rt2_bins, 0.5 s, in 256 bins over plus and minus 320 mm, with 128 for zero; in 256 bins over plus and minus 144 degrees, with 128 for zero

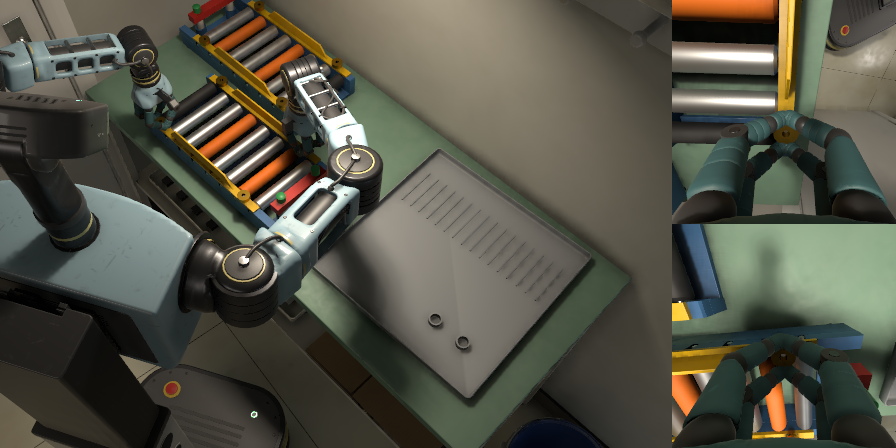R 575 -149 79, 0 0 -100, -54 -84 0, 0, tips 20 -4 130, 19 3 130, -19 4 129, -19 -2 129. L 552 190 79, 0 0 -100, -89 45 0, 0, tips 19 5 128, 19 -1 129, -19 -2 129, -19 4 130. Base. Camera -305 -480 1264, 51 15 -85, 29 -96 0

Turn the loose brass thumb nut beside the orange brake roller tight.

0 128 128 128 128 128 128 255 128 128 128 128 128 128 128 128 128 128 128 128 128 128 128 128 128 134 218 128 135 130 128 118 131 128 117 131 128 139 131 128 128 128
